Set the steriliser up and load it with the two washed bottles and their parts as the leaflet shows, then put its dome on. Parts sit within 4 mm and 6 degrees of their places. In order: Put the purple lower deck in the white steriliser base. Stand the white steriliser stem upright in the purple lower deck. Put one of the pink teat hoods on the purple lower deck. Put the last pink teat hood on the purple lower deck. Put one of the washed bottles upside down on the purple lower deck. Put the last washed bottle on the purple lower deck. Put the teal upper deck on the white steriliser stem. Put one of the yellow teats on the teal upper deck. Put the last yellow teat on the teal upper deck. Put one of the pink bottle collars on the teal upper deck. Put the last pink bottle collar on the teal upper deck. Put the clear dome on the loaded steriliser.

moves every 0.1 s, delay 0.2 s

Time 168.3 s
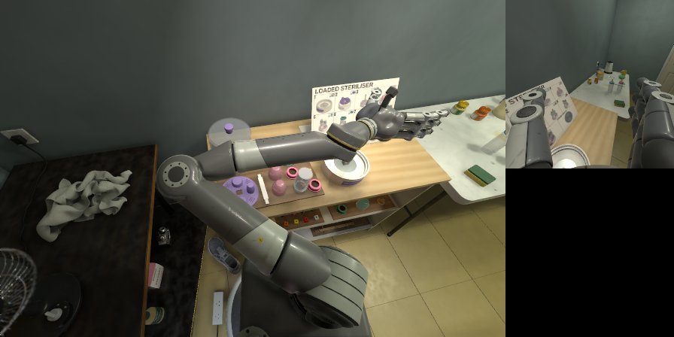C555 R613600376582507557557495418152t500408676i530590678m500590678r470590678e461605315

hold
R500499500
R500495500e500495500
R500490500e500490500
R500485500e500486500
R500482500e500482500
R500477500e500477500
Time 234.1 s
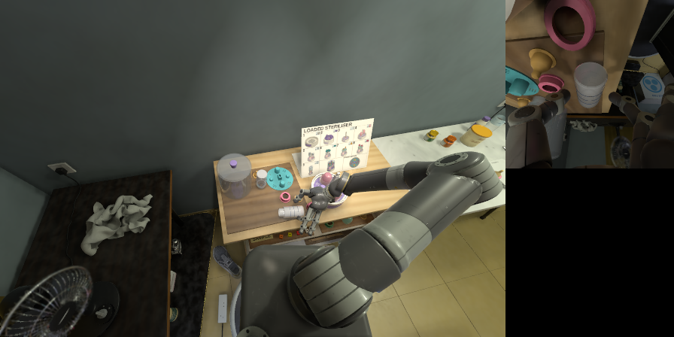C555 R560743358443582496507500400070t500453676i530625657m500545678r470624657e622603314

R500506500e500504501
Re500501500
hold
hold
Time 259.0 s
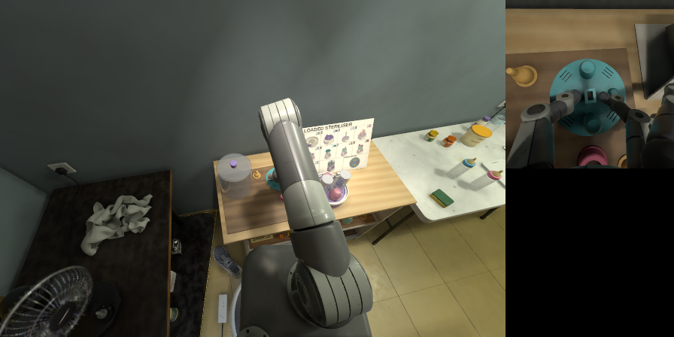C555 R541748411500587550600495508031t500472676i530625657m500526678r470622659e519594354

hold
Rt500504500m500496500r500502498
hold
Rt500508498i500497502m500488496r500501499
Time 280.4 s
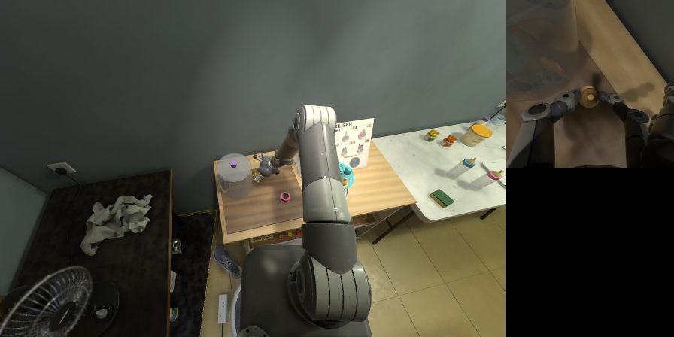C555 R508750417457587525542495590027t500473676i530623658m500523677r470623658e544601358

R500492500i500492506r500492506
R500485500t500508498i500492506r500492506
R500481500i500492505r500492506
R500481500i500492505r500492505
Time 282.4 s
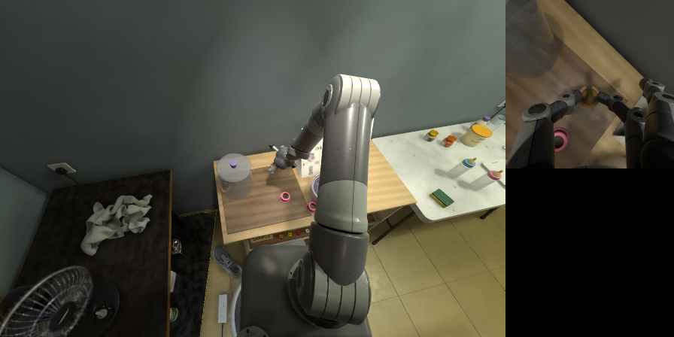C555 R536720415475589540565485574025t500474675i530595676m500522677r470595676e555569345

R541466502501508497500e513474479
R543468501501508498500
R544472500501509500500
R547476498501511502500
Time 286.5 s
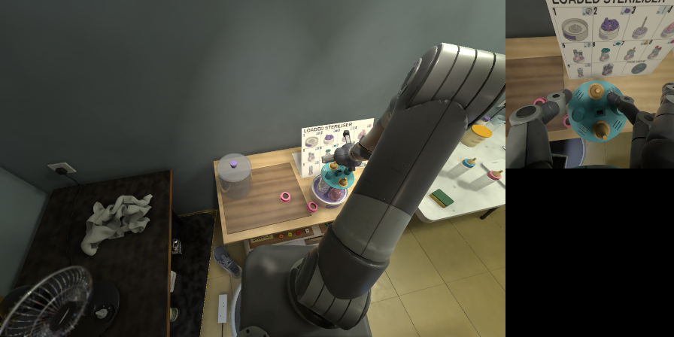C555 R596689394501587550600498503063t500456676i530624658m500542678r470620661e572543316

R485504486500510499500r500505496e468496508
R485505485500511499500r500503497
R485506484500513500500
R485507483499514500500r500502498e468500508
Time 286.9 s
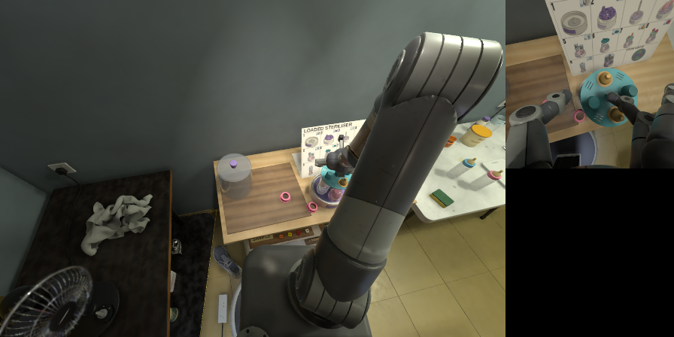C555 R589690387509587549599497488063t500456676i530625657m500542678r470624658e558541318

R484511482499515499500e468504510
R485516481500517499500e462509515
R488520481500518499500e459515520
R491523483500518499500e460520522
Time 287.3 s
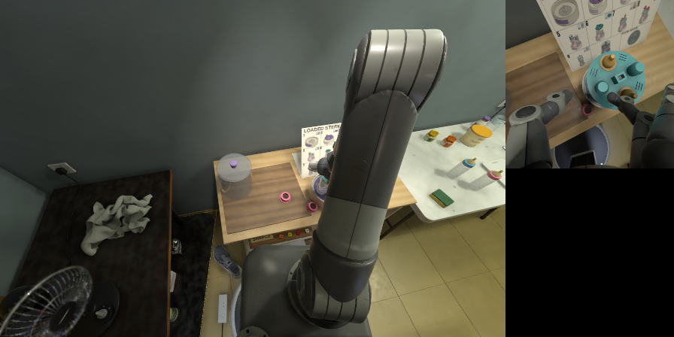C555 R582694380519587545594497466064t500456676i530625657m500542678r470623659e544542323

R495526485500518499500
R497527488500518499500
R499528490500518499500
R500530491499518499500
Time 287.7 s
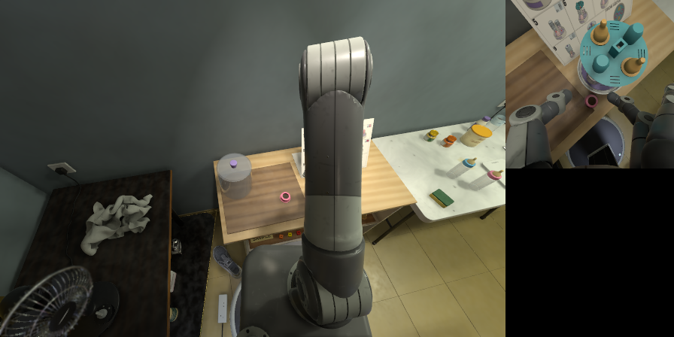C555 R580704372531587538581497442064t500456676i530625657m500542678r470623659e529552332

R501532492499518499500
R501532494500518499500
R500534495500518499500
R500536495500518500500
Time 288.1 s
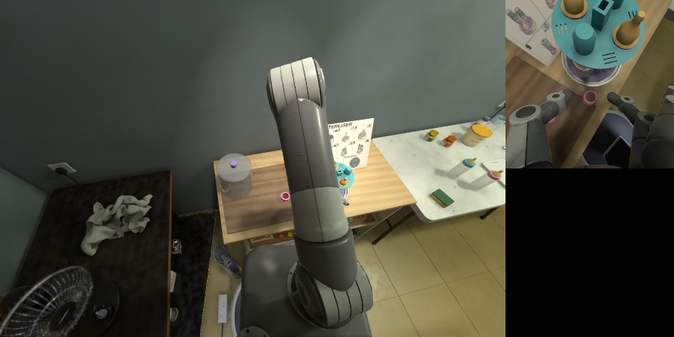C555 R580718368541587528562496421064t500456676i530625657m500542678r470623659e519567342

R500537497500517500500
R500536498500515500500
R500529499499511499500
R500521499499507499500
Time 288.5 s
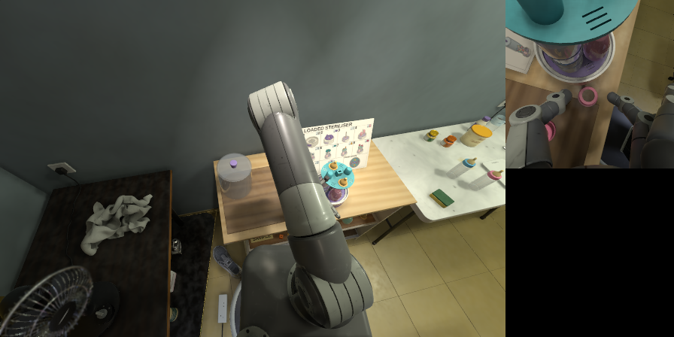C555 R580734366547587516539496408064t500456676i530625657m500542678r470623659e510585348

R500511500500504500500
R500504500
hold
hold
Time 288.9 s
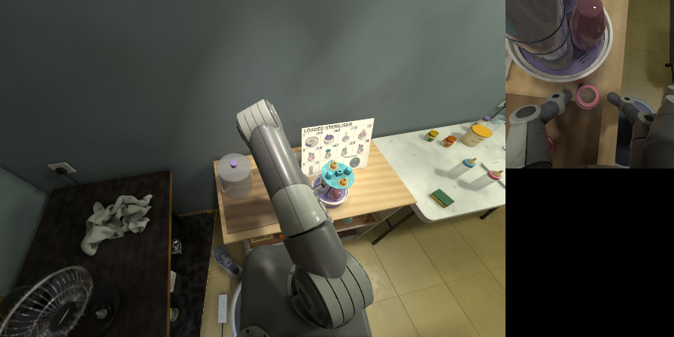C555 R580742366548587511529496404064t500456676i530625657m500542678r470623659e506593349

R500505500501500501500
R500510500e508507505
R501515500e504513505
R500517500e506515506
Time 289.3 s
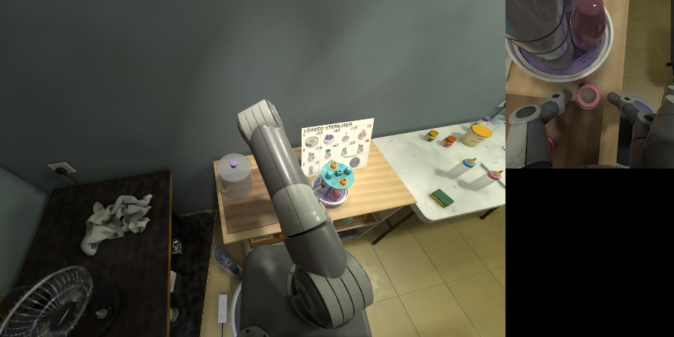C555 R580744366548587511529497404064t500456676i530625657m500542678r470623659e508594351

R500515500e505513505
R500510500e503509503
Re501504501
R500501500e500501500
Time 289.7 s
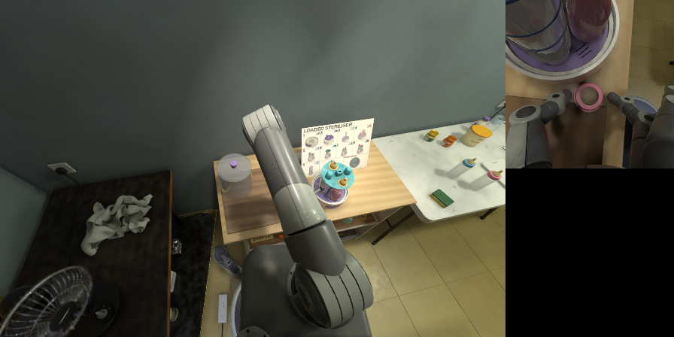C555 R580751366548587511529497404064t500456676i530625657m500542678r470623659e509600352

Re500500500
hold
Rt500504500m500496500r500502498
Rt500507500m500494500
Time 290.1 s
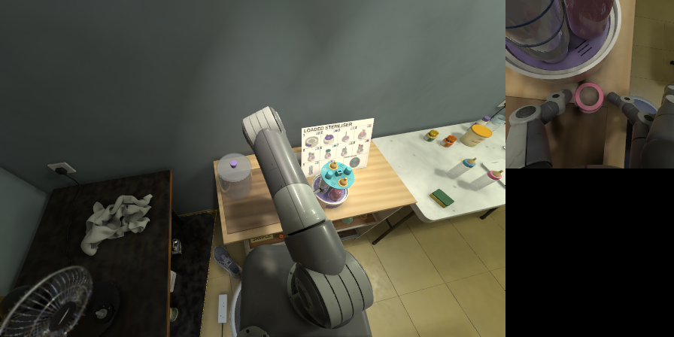C555 R580751366548587511529497404063t500456676i530625657m500542678r470623659e509600352

Rt500504500i500498501r500501499
Rt500502500i500500499m500498500r500502498
Rt500505500i500501499m500496500
Rm500496500
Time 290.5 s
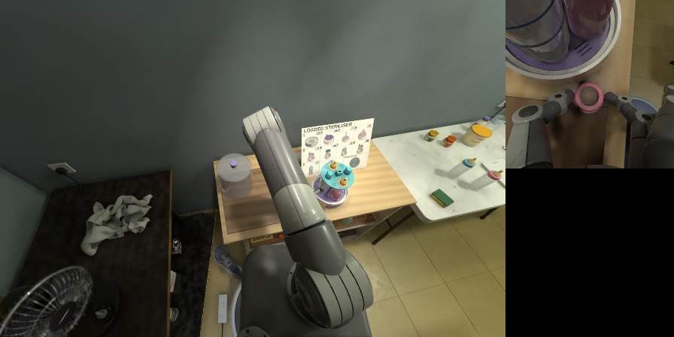C555 R580751366548587511529497404054t500460676i530623658m500537678r470622660e509600352

Rt500505500m500496500
Rt500502500i500499501m500496500
Rt500507498i500495505m500488497r500499500
Rt500512497i500493506m500480495r500496503
R500499500t500513496i500493506m500480494r500493505
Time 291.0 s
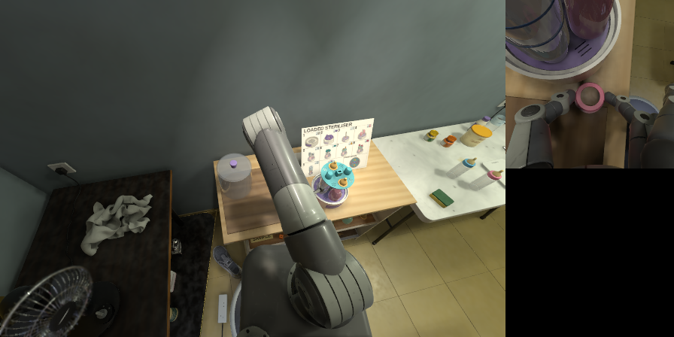C555 R580751366548587511529497404048t500464676i530624658m500534678r470620661e509600352

R500494500t500514496i500492506m500479494r500495504
R500489500t500514497i500492506r500497502
R500483500i500492506r500499501
R500480500i500492505
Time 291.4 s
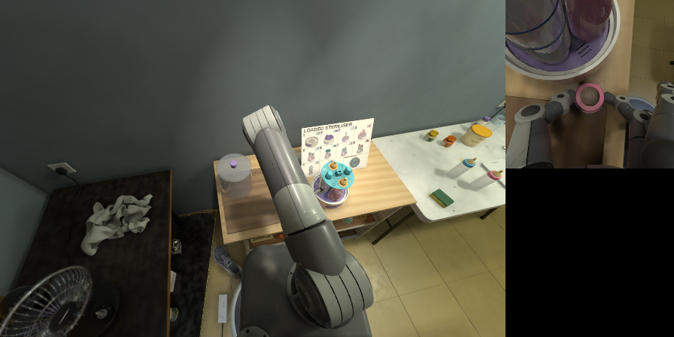C555 R580749366548587512529497404046t500465675i530614666m500534678r470610669e509598352

R500483500i500492505r500497502
R500489500i500493504r500498501
R500495500500500500500i500493504
R500498500r500498501
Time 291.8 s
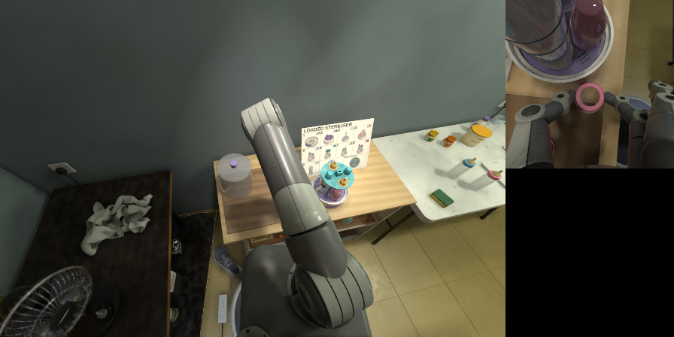C555 R580741366547587512529497404046t500465676i530604672m500534678r470607671e508591350

Ri500496502r500496502
hold
R500499500i500497501r500496502
R499492501i500497501r500496502
R497484503500499500500
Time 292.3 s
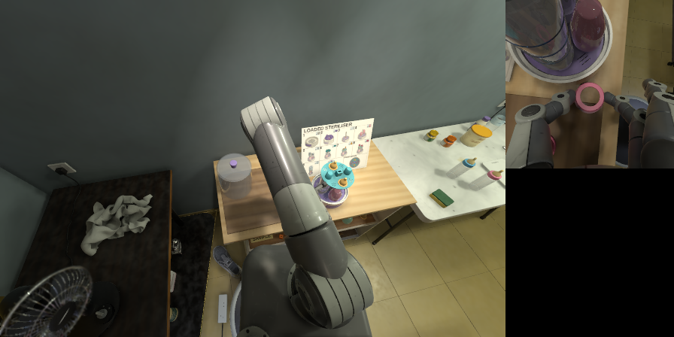C555 R580741366547587512529497404046t500465676i530598675m500534678r470603673e508590350

R493473504501497499500i500498501r500496502
R490463507501494498500
R488457508501491497500e476469474
R488455509502489496500r500498501e476468471
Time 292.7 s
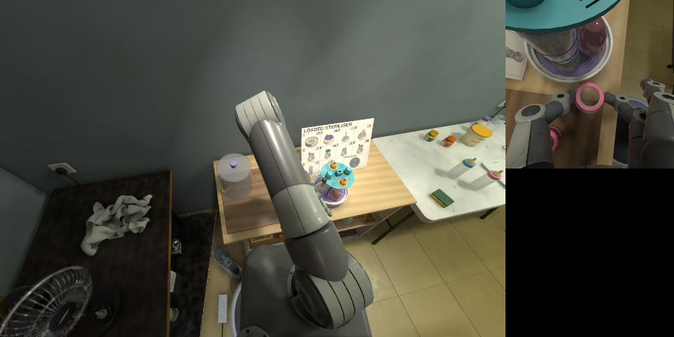C555 R577730368548587515534498406046t500465676i530595676m500534678r470599675e504581344

R491453510502487495500e481467470
R496452511502485495500e489467470
R504453512503485495500e501466474
R513456513503486495500e513467479
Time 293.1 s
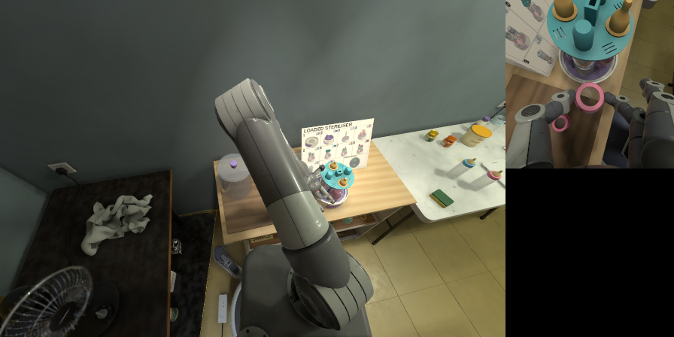C555 R573709373549583527552498414046t500465676i530595676m500534678r470597676e497565331

R522461514502487495500e524471487
R529469515502488495500
R531485517502490496500
R529499516502493498500
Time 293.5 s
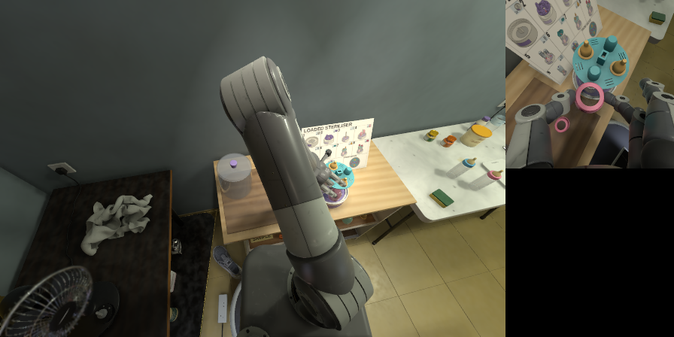C555 R584691380548578541569496428046t500465676i530595676m500534678r470597676e507552325

R522505512501496499500
R514505508
R507503504
hold
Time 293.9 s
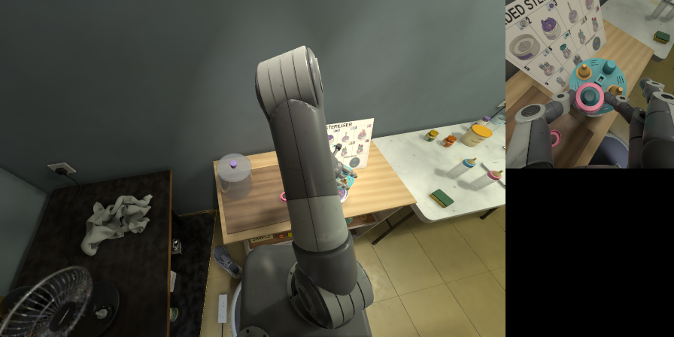C555 R592692385547577544573495431046t500465676i530595676m500534678r470597676e518553330

hold
hold
R499504500
R499510500
R499513501
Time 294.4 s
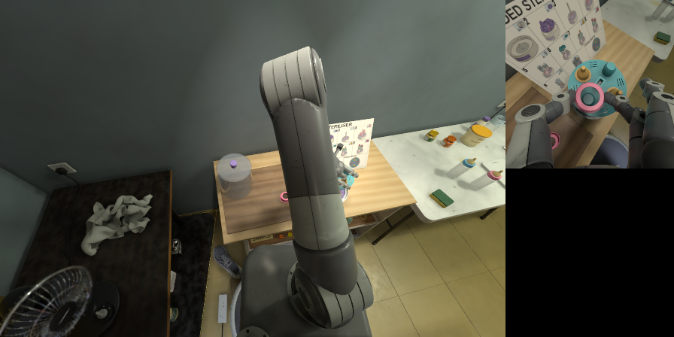C555 R592693385547577544573496431046t500465676i530595676m500534678r470597676e519554332

R500514500
R500515499
R500515500
R500513500
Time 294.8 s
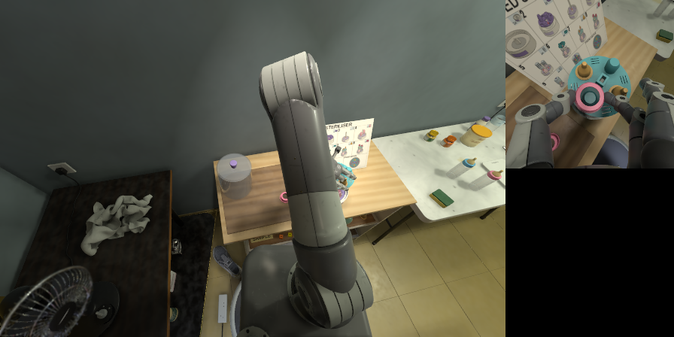C555 R592699385547577544572495431046t500465676i530595676m500534678r470597676e519559336

R500510500e496511507
R500505500e496507503
Re499502501
hold
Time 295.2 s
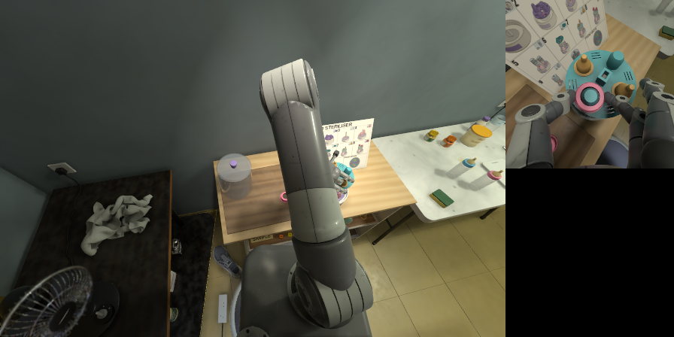C555 R592704385547577544573496431046t500465676i530595676m500534678r470597676e518563339

hold
Rt500510498m500484496r500499500
R500499500t500503499m500494499
Rt500499500m500501500r500501500
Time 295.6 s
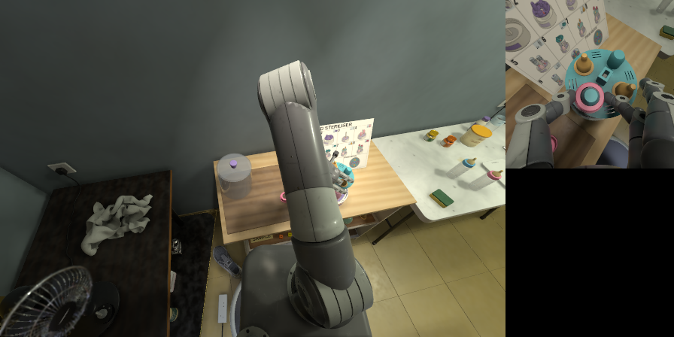C555 R592704385547577544573496431046t500464676i530595676m500534678r470596676e519563339

Rt500498500m500502500r500501500
Rt500497500m500503500
Rt500496500m500504500
Rt500496500i500514492r500513492
Ri500519489r500520487
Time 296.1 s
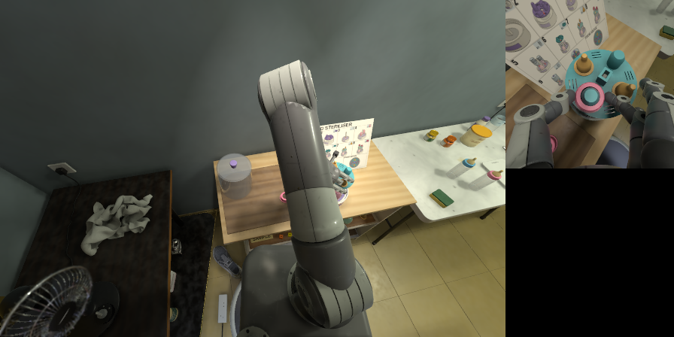C555 R592704385547577544573496431052t500462676i530595676m500537678r470597676e519563339

R500497500t500495500i500520488m500505500r500520487
R500491500t500495500i500516489r500514490
R498486499i500511492r500509493
R492485496i500506494
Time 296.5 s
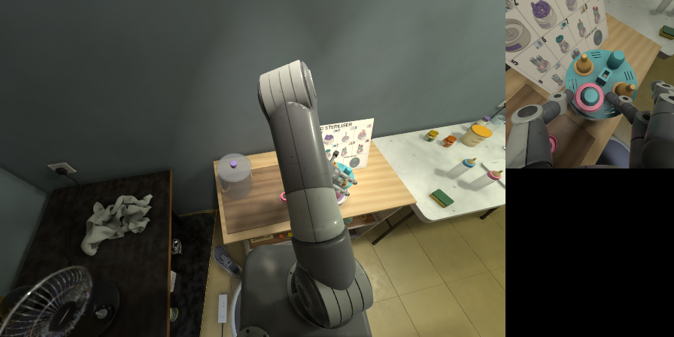C555 R592703385547577544573496431061t500457676i530615665m500541678r470617663e519561337

R485491494499498501500i500503497r500503497
R475504492498495501500i500504496
R467517490497493501500i500505496
R462523489496492502500
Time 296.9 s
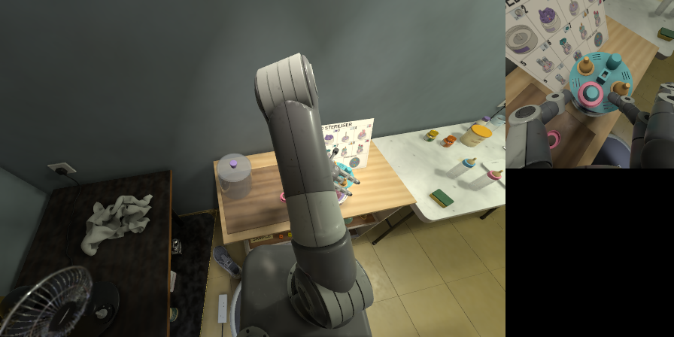C555 R587698383545577545574496433066t500455676i530620661m500543678r470624658e516557333

R460526489495491503500
R461527490495490503500i500501499e490512505
R461529491495489503500e490515507
R462531494495489504500e493517510
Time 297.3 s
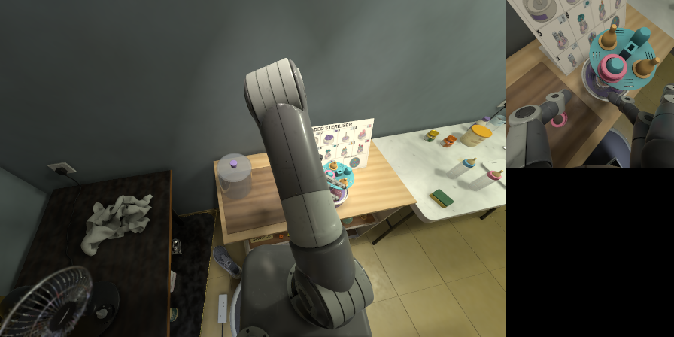C555 R570709379537581545582494443066t500454676i530625657m500543678r470624657e510562335

R465533497495489504500
R470536502495489504500
R475538506496490503500
R481538508496492503500
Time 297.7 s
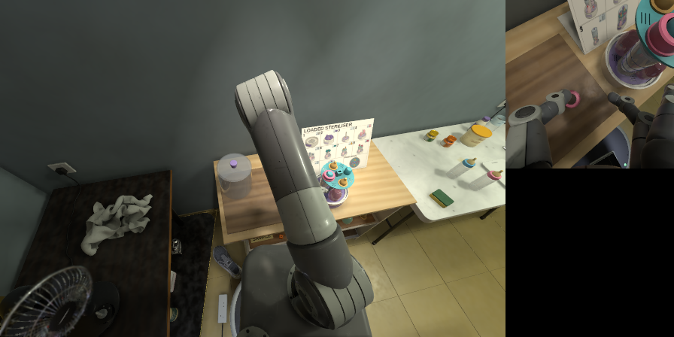C555 R554723376526586544591494458066t500454676i530625657m500543678r470624657e507571340

R488534507497494502500e505528516
R494524504498496502500e503521511
R497515501e504513507
R499506500500499501500e503505503
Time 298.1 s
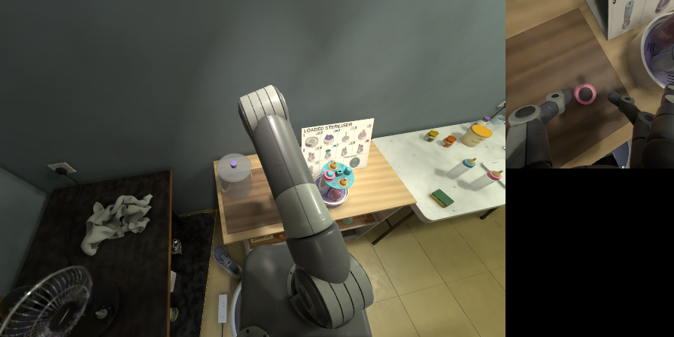C555 R546739379519589542595495469066t500454676i530625657m500543678r470624657e507583346

Re502501501
hold
R500500500
R500502500
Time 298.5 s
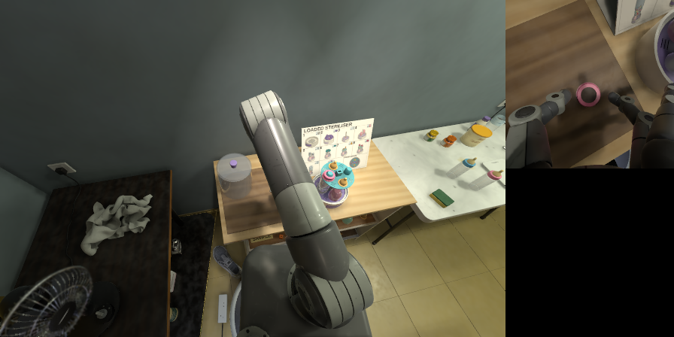C555 R546741380517589542595496470066t500454676i530625657m500543678r470624657e508584347

R500506500
R501511500
R501516501
R500517500
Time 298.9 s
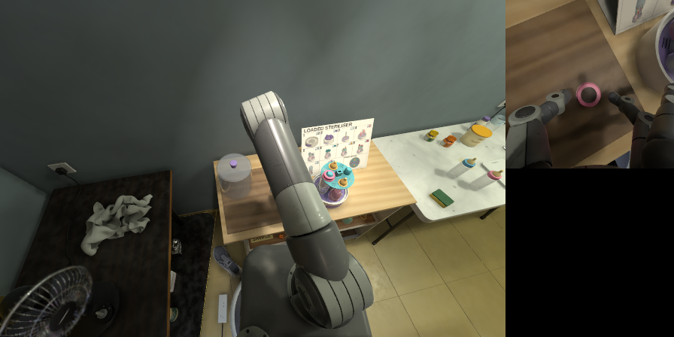C555 R546743380517589542595496470066t500454676i530625657m500543678r470624657e508587349

R500513500
R500508499
R500504500
R500501500
